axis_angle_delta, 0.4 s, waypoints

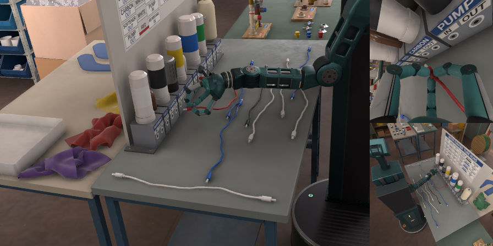R 318 -570 60, 43 -69 -58, -32 49 -81, 11, tips 0 -12 136, 12 7 135, -13 8 135. Base. Camera 1656 18 850, -79 -36 -50, -35 93 -12

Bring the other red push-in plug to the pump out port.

position: -3.8 0.0 0.2; rotation: -0.10 -0.09 -0.99 15.9; gripper: 0.0; thumb: 0.0 0.5 -0.3; index: -1.8 -0.6 -1.5; middle: 1.8 -0.7 -1.5
base: 0.0 0.0 0.0
